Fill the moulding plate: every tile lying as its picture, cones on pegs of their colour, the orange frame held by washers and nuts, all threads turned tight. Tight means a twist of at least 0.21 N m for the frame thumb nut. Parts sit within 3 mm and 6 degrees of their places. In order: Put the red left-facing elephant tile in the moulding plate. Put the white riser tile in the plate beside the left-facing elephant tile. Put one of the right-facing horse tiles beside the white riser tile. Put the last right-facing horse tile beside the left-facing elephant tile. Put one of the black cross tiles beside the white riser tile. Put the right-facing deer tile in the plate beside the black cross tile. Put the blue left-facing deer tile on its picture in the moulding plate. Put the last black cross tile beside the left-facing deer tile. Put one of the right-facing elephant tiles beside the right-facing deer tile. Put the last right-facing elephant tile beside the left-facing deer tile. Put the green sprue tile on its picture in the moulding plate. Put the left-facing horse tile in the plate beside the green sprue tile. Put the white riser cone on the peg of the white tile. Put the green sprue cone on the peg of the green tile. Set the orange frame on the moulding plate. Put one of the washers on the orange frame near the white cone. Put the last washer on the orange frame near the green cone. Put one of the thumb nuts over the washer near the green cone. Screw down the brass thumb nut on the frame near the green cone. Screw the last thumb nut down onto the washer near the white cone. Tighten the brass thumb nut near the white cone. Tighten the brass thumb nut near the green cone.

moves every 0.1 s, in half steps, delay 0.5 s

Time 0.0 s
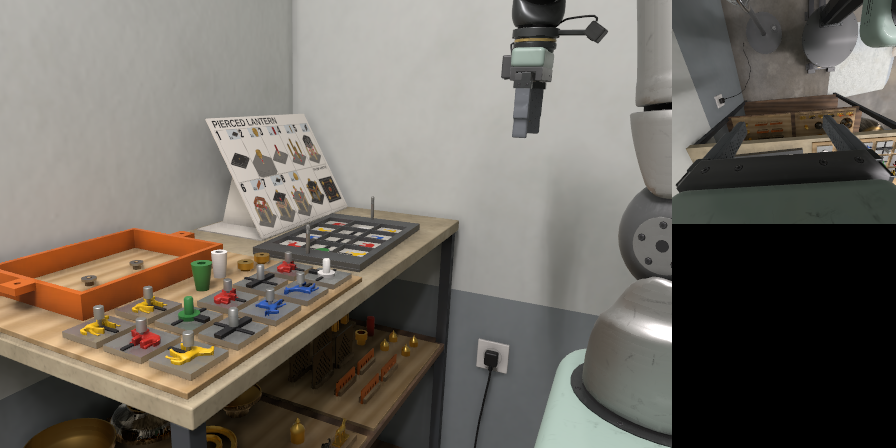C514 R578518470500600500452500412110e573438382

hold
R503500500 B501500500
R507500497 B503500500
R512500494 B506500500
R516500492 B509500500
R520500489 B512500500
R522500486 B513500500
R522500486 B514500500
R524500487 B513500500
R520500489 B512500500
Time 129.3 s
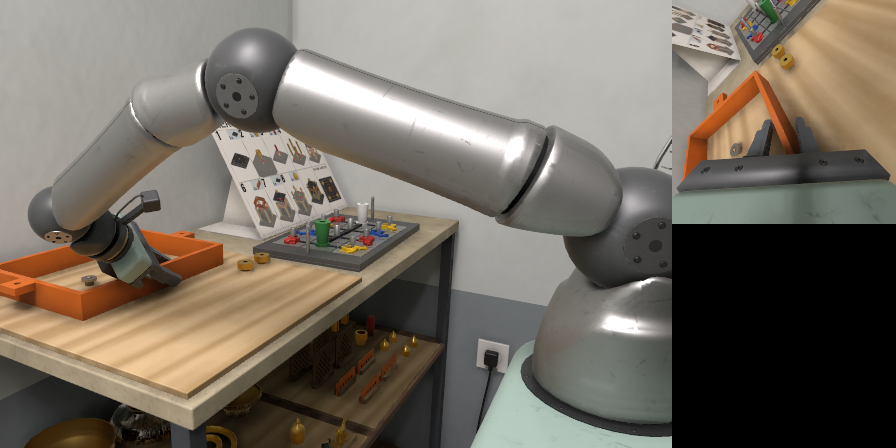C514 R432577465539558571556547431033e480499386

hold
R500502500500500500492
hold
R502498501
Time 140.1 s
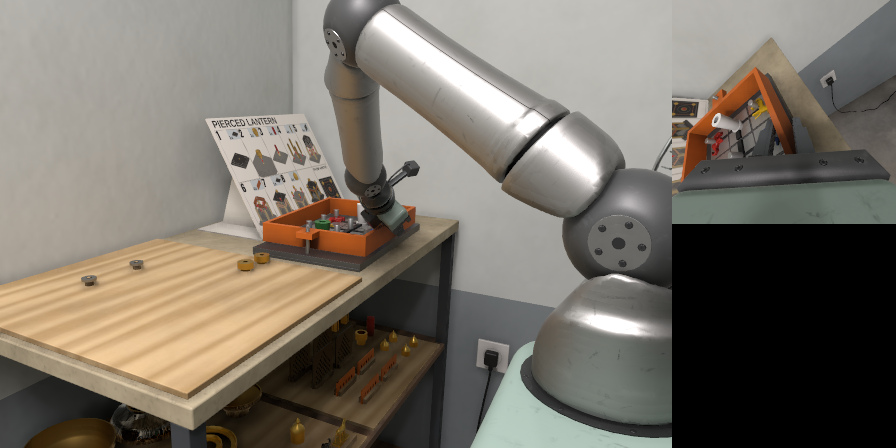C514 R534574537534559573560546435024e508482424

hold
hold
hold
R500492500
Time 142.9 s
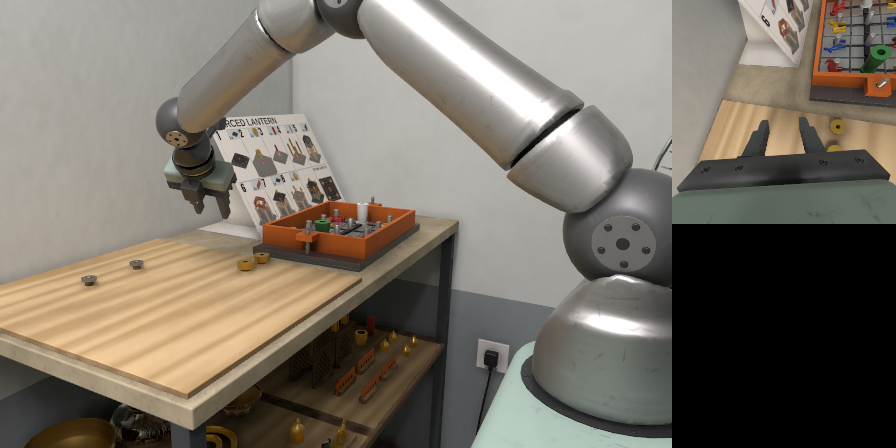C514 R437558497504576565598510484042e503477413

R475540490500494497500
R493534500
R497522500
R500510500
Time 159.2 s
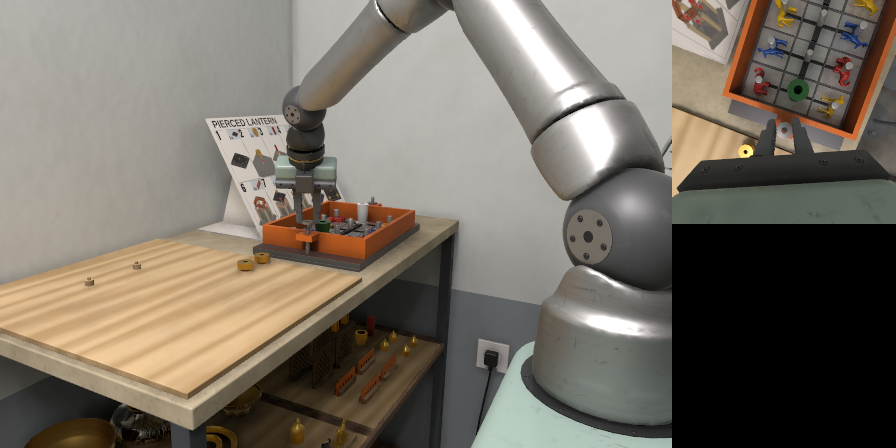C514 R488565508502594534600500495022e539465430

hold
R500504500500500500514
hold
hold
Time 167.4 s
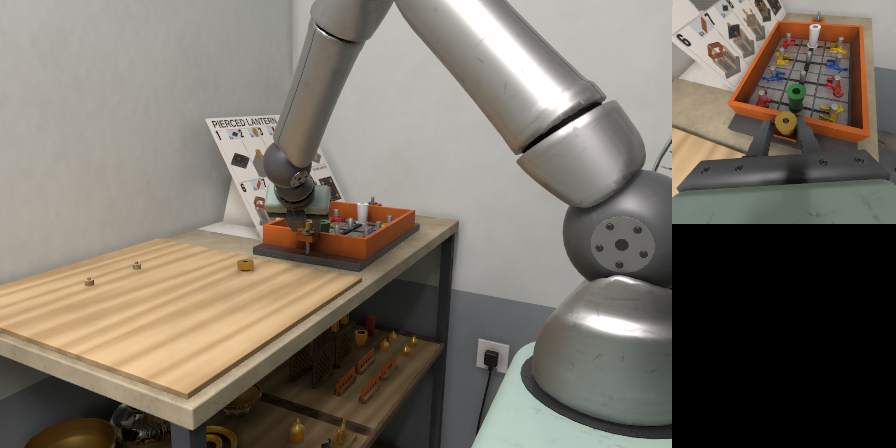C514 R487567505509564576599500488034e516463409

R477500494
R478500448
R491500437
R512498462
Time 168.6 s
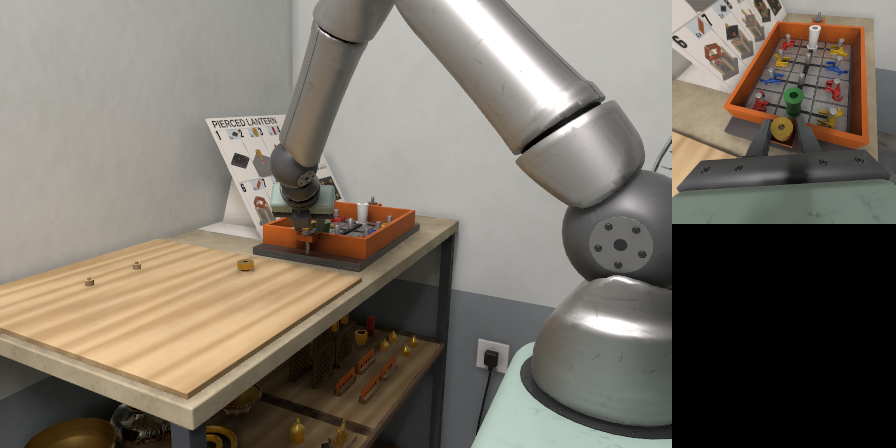C514 R489567511508564576599500489034e516465412

R524500507
R523500553
R509500563
R488500538
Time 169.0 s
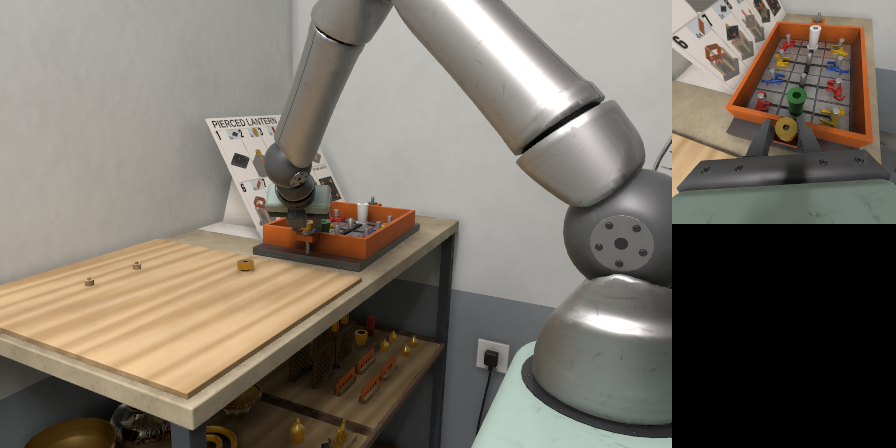C514 R487567505509564576599500488034e516463410

R476500493
R478502448
R491500437
R511500461
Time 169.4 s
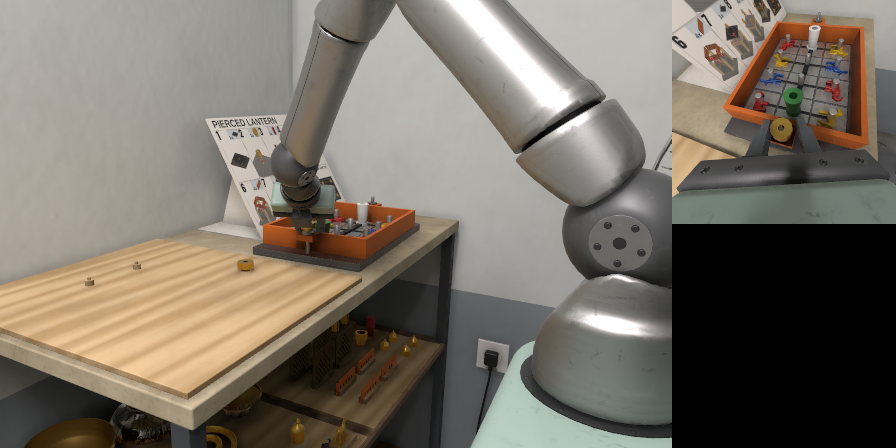C514 R489567512509564576599500489034e517464413

R525500506
R522500552
R509500563
R489500539
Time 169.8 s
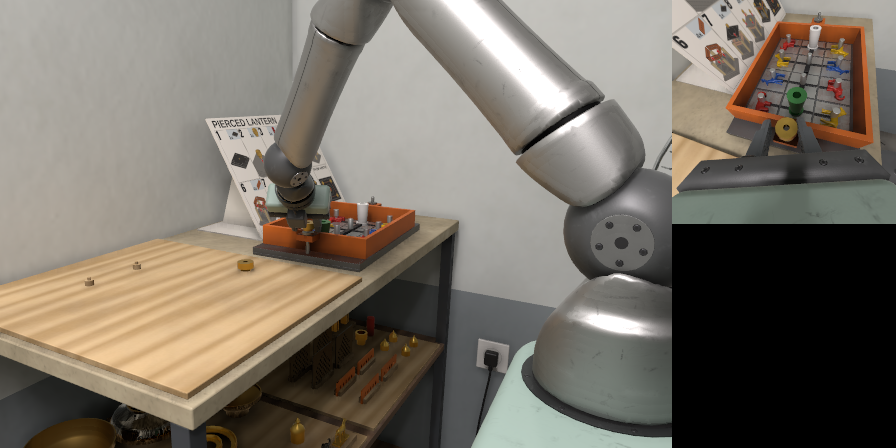C514 R487567505509564576599500488034e516463409

R476500493
R478500448
R491500437
R511498461
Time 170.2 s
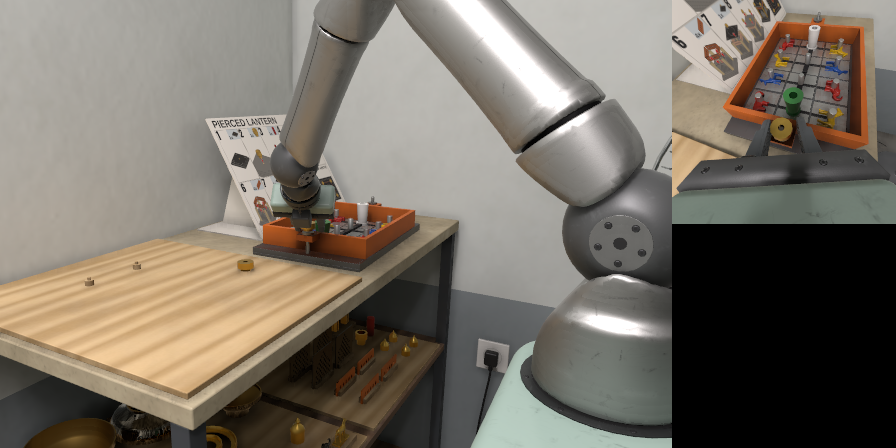C514 R489567512509564576599500489034e516464413

R524500507
R522500552
R508500562
R489500539
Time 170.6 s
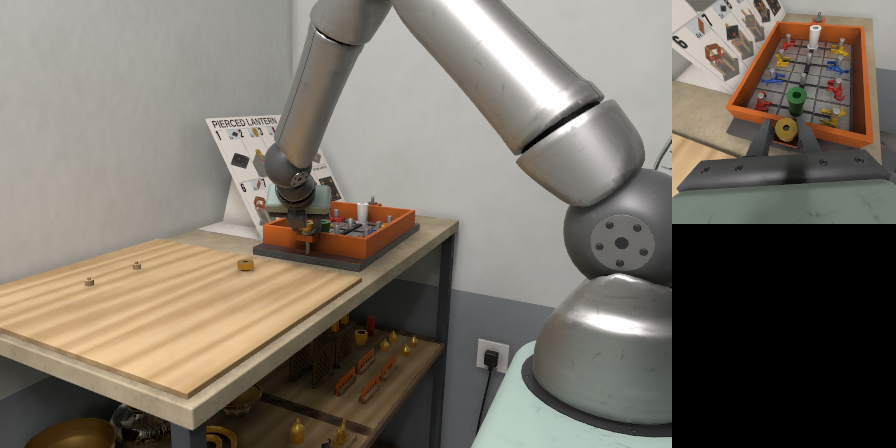C514 R487567505510564576599500488034e515463409

R476500493
R478502445
R491500437
R512500462
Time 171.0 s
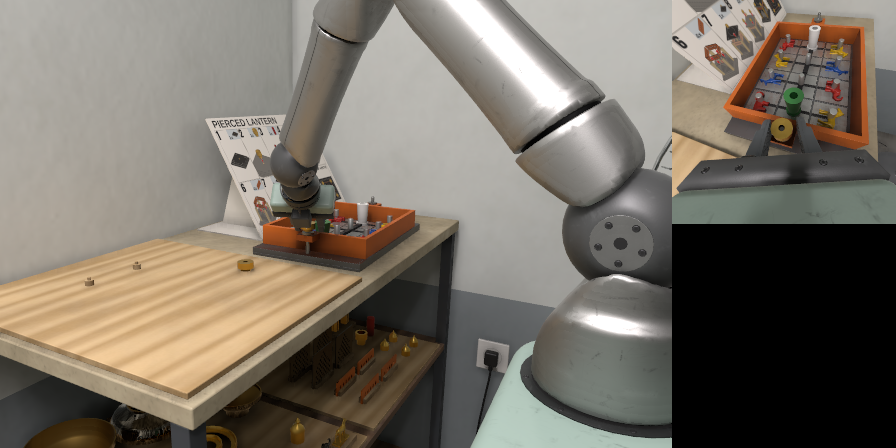C514 R489567512509564576599500489034e516465412

R524500507
R520500551
R508500562
R489500539
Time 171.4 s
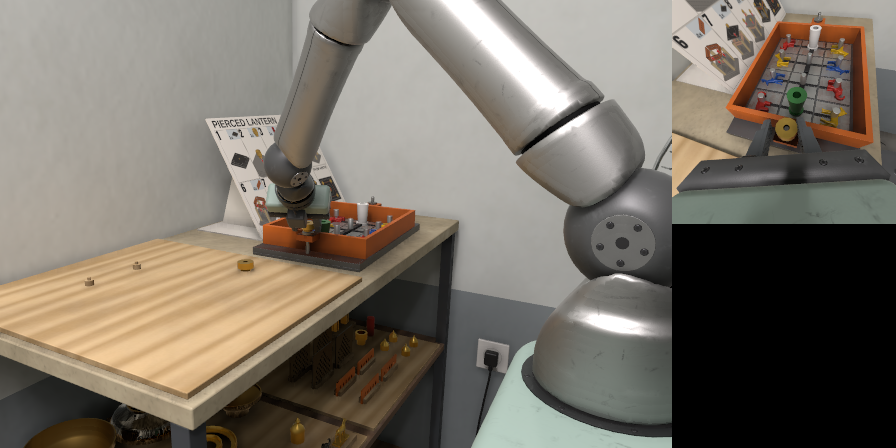C514 R487567505509564576599500488034e515463409

R477500494
R478500448
R490500439
R508500469
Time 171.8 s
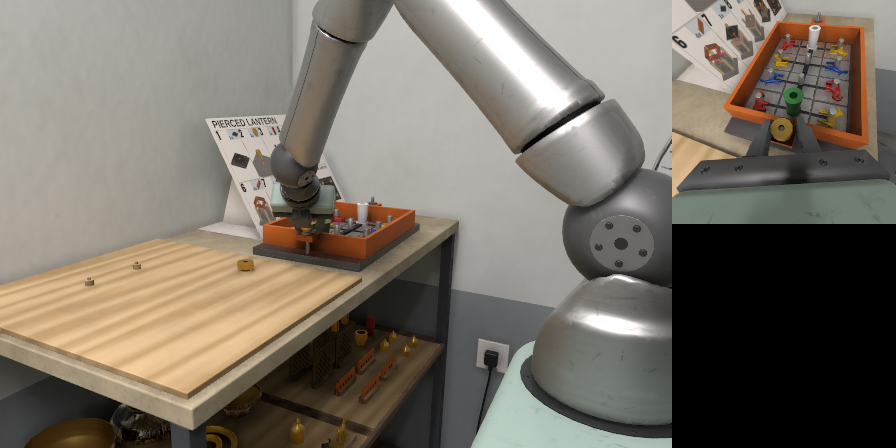C514 R489567512509564576599500489034e516465412

R513500502
R506500519
R497500518
R497502508
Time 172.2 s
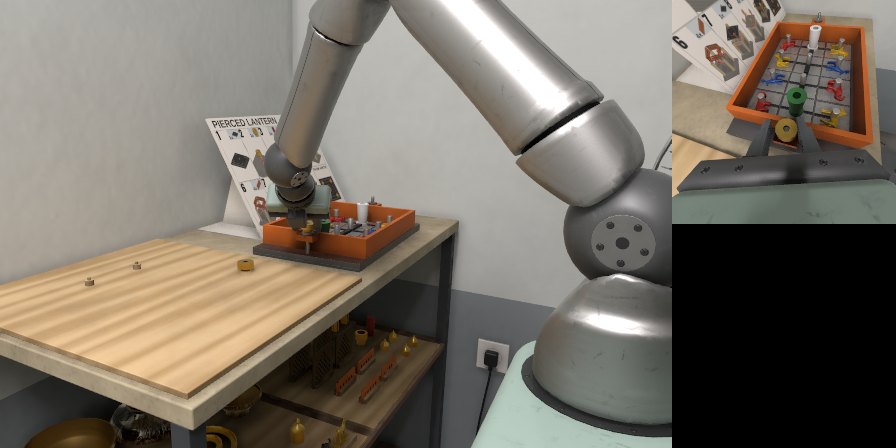C514 R487567505510564576599500488034e515463409

R499500502
hold
hold
R493500490
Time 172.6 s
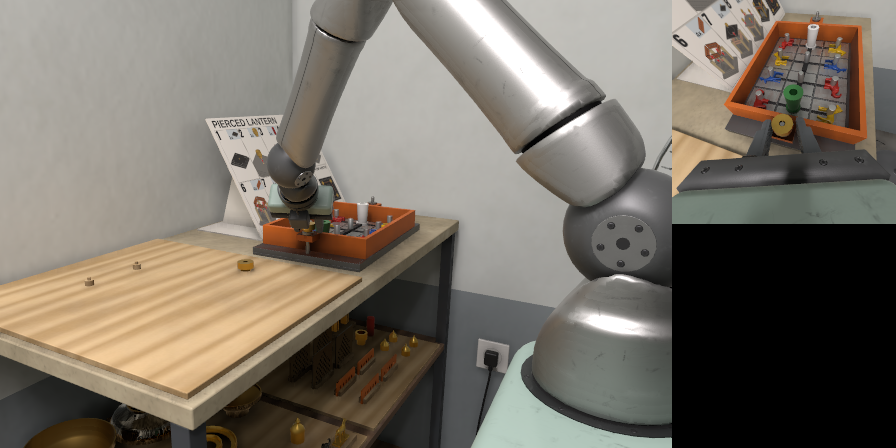C514 R488567507509564576599500488034e515464410

R488500482
R503500482
R520500492
R524500525
R515498555
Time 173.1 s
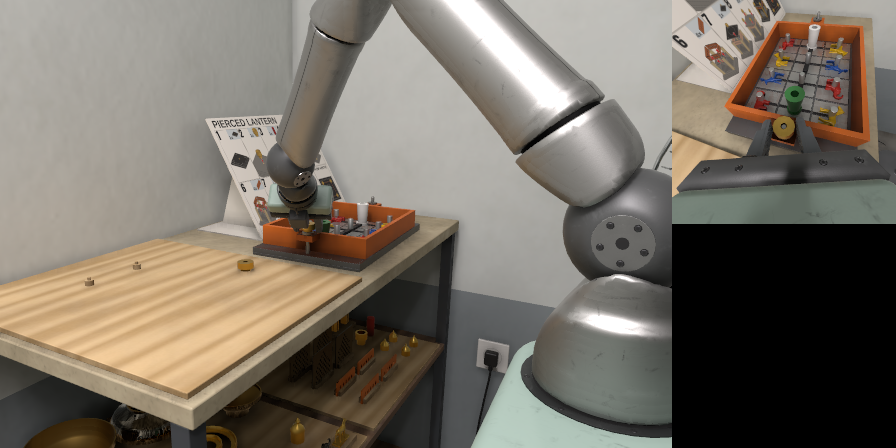C514 R487567507509564576599500488034e515464409

R500498549
R483500517
R475500473
R485500445
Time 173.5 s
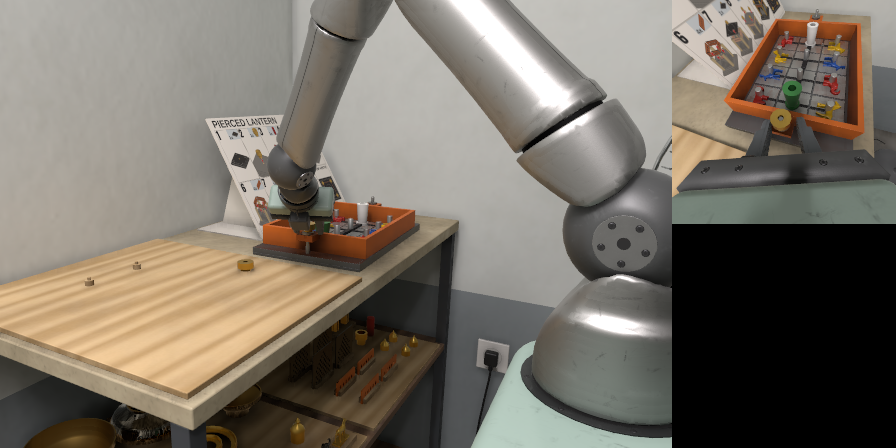C514 R488567506508564576599500489035e515463409

R500500451
R520500482
R525500527
R516498558
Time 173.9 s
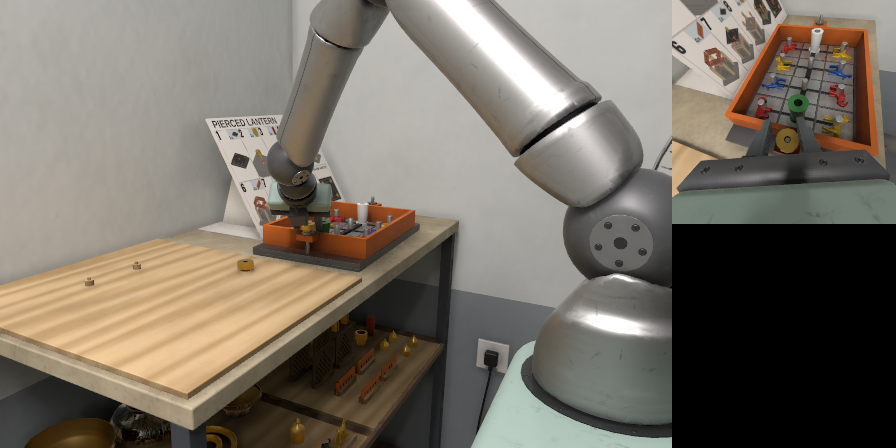C514 R487567510510564576599500487035e515465411

R500500549
R481500516
R475498473
R485500445
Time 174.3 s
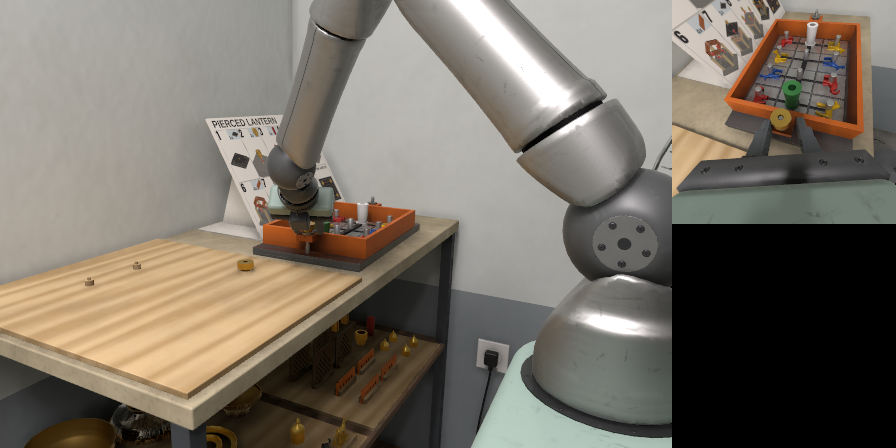C514 R488567506508564576599500489035e515463409

R498500457
R513500489
R512500511
R500500517
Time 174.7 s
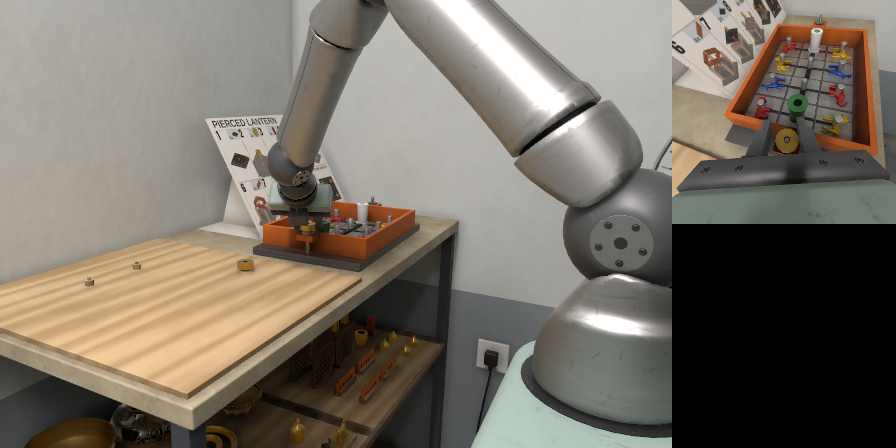C514 R487567510510564576599500487035e514465411

R498500513
hold
hold
hold
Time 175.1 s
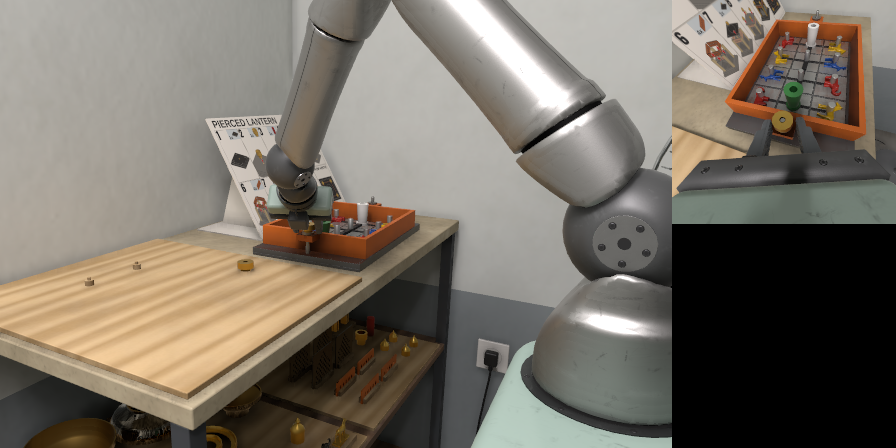C514 R488567506509564576599500488034e515463408

R498492499500500500514
R497480498
R489464492
R477452481500504500500
R453462462500508500500
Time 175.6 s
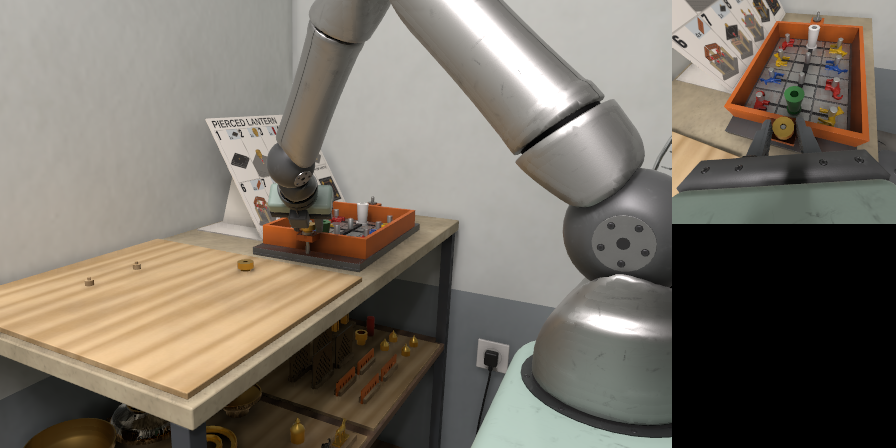C514 R488567508509564576599500488034e515464409

R432482444498512499500
R419494435498514499500
R417502434500514500500
R429512445500512500500
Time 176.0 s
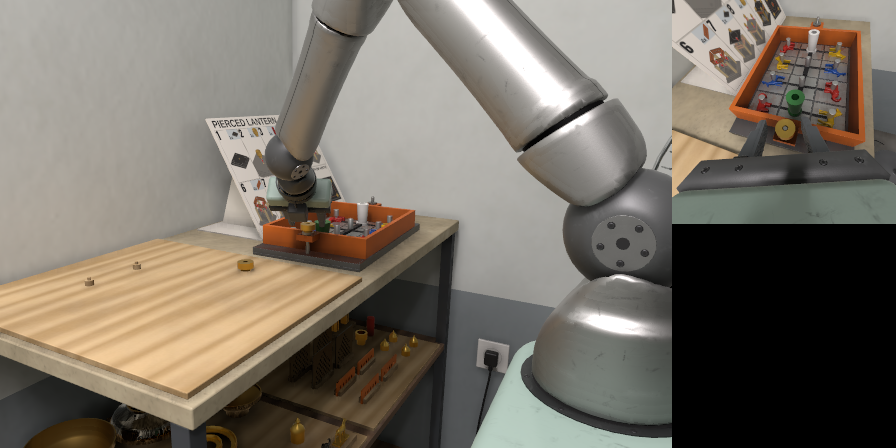C514 R486561506510564576599500488048e518460407

R447524457500510500500
R470534476
R487540491
R498530499e490516510
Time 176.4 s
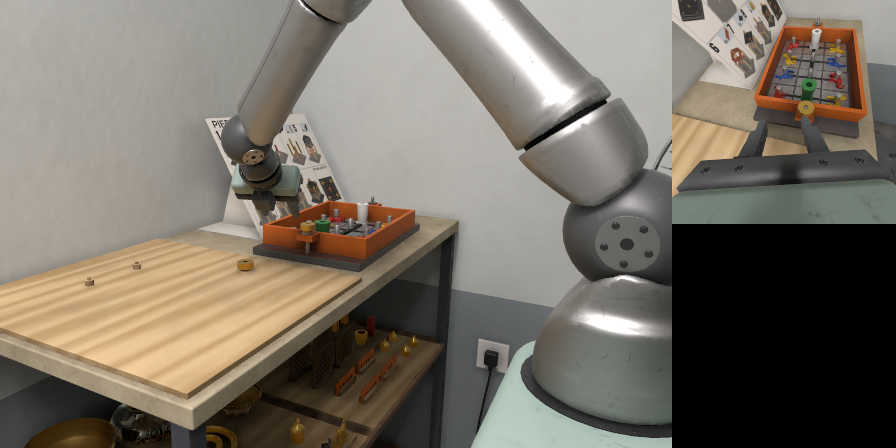C514 R471557494517564575598500478048e511463402

R500518500
R502508501
hold
hold
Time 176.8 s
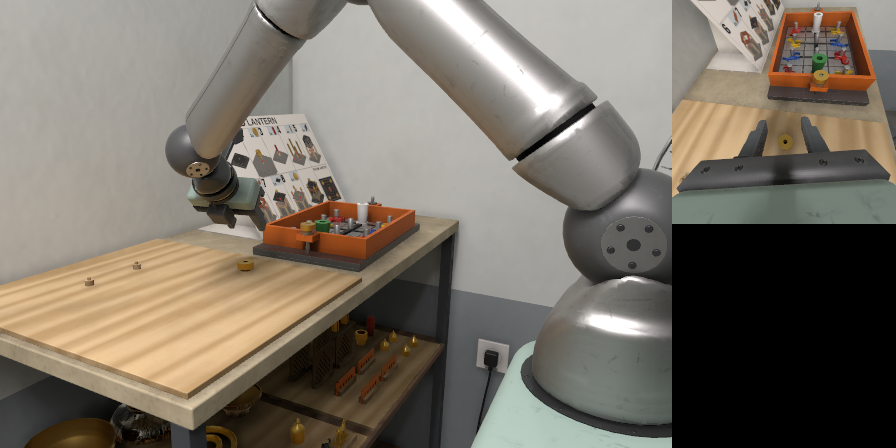C514 R461563486521564574596500473048e504468401

hold
hold
R498504499
R497512500
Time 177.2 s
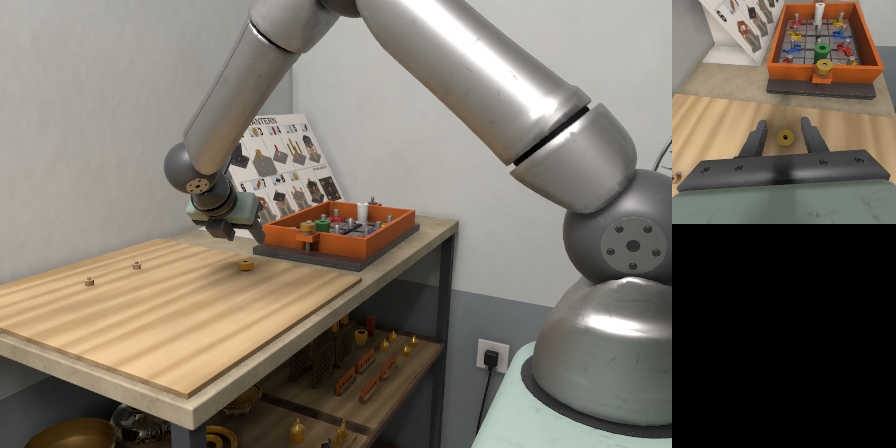C514 R461567486521564574596500473048e504470402

R499526502
R500538500
R500542500
R500540500
R500530500
R500516500500500500460
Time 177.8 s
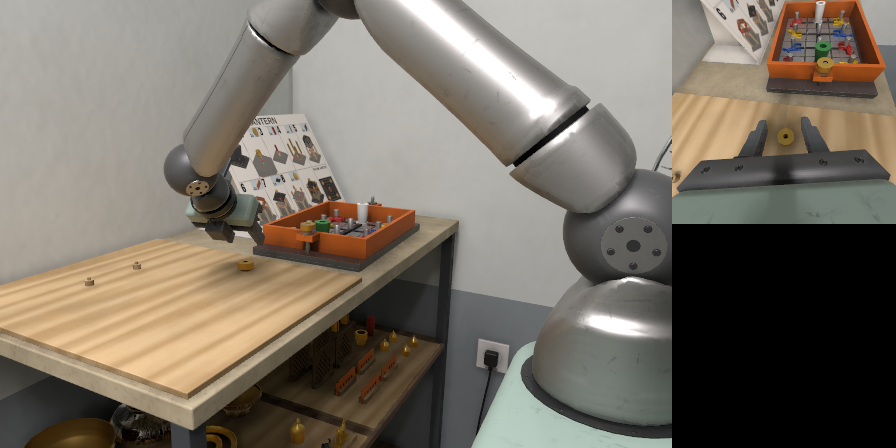C514 R460569486521564574596500473048e503471403

R500506500500500500460
R500502500500500500469
hold
R500500500
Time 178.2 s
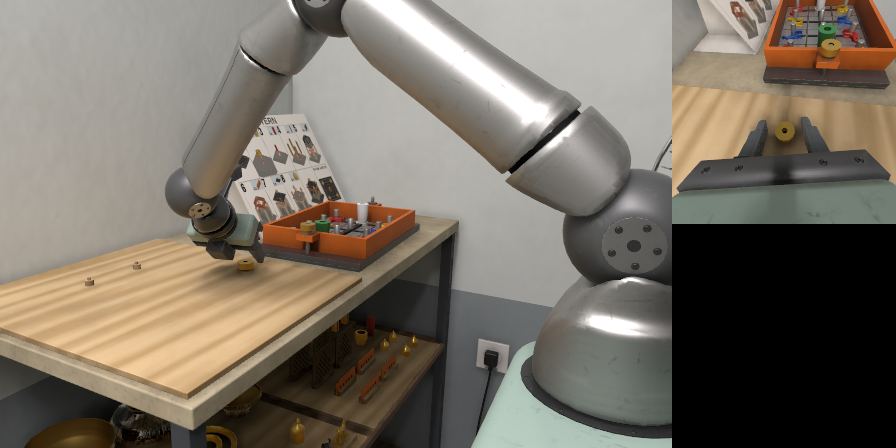C514 R460578486521564574596500473048e499476404

R500492500
R502478501
R505448506
R513426519
R534422549
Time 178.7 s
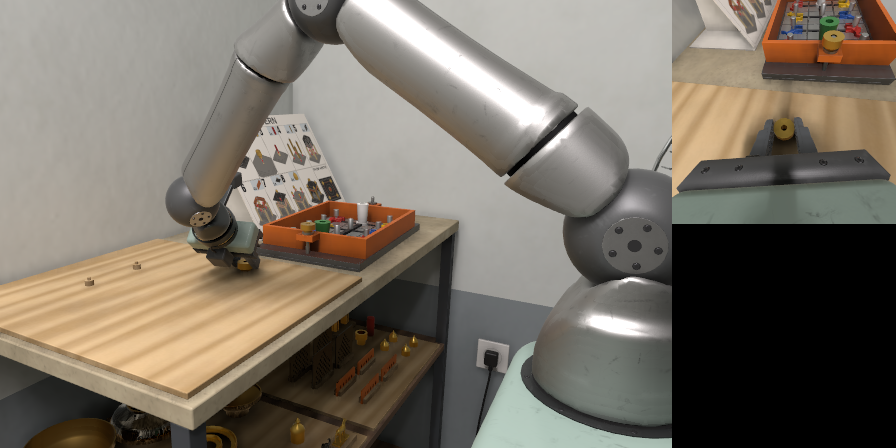C514 R460579486521564574596500473028e499476404

R554434575
R566460591
R570482599
R570494601
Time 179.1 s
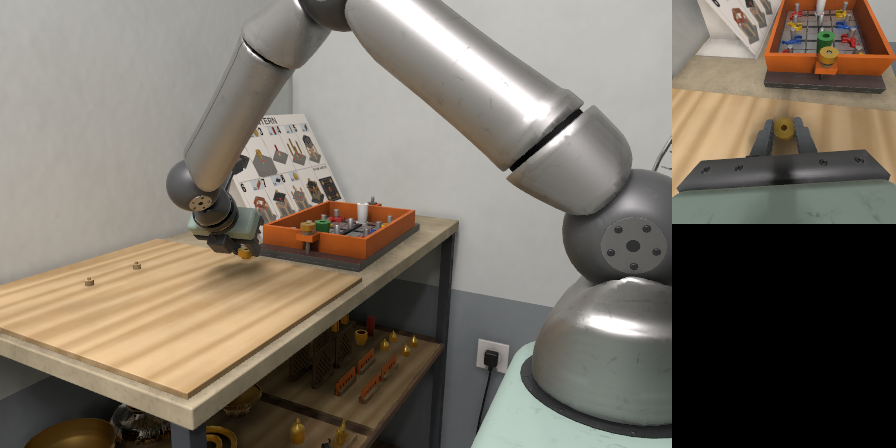C514 R462568488521564574596500473028e504471403

R571496600
R571498600
R570498601
R570498601
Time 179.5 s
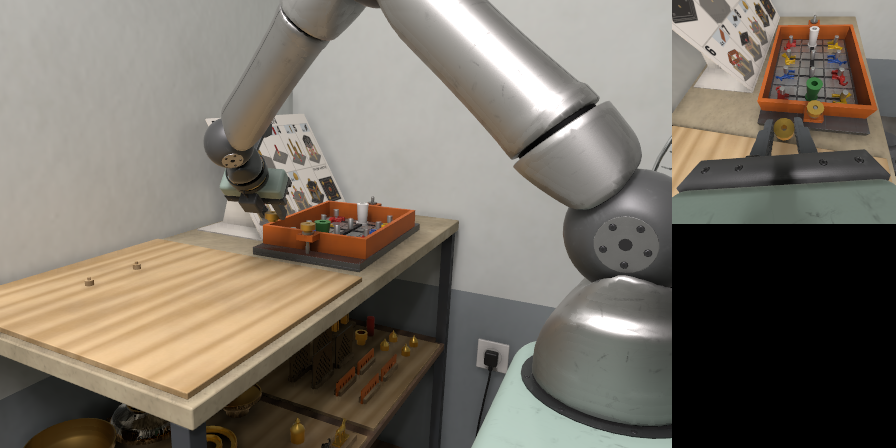C514 R475559507521564574596500473028e513467411

R571498600
R571498600
R571498600
R571496600
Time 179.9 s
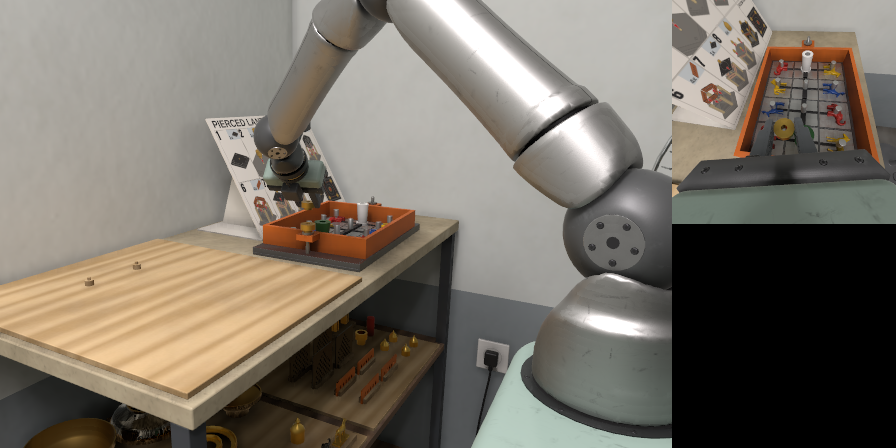C514 R491558530521564573596500473028e519470422

R570496599
R562498588
R553500574
R532502548
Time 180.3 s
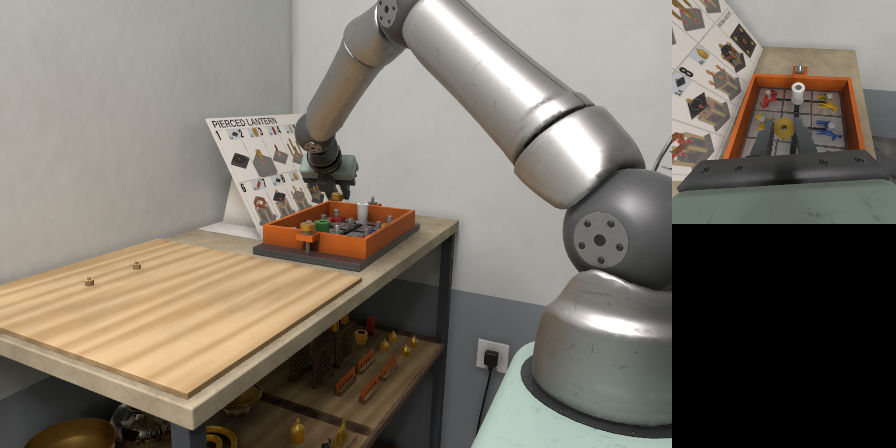C514 R507558552521565573596500473028e528477436

R514506522
R501510506
R500516500
hold
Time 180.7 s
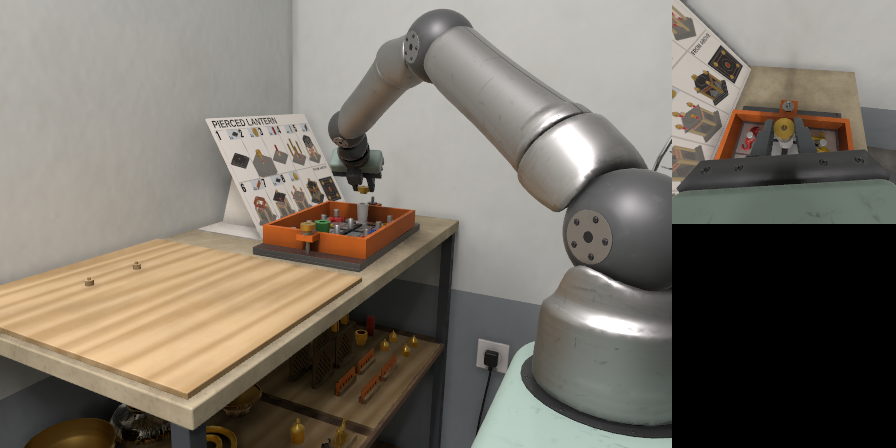C514 R521558572521565573596500473028e538489449

R498502499
hold
hold
hold
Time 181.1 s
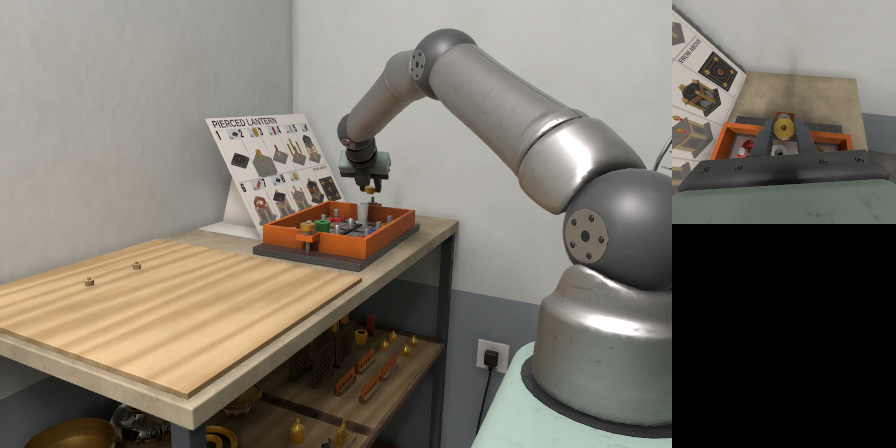C514 R523560575521564574596500473028e539492451

R501500506
R504500512
R507500525
R508500533
R508500530
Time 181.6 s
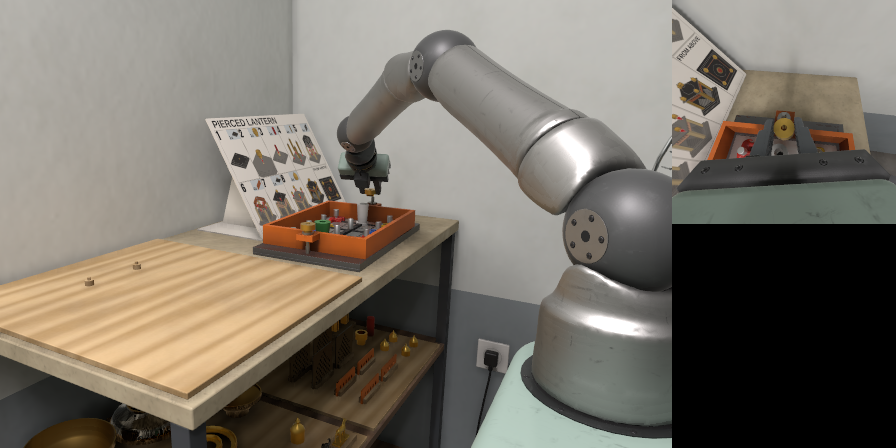C514 R523560575521564574596500473028e539492451

R507500522
R504504512
R502512504
R500518500
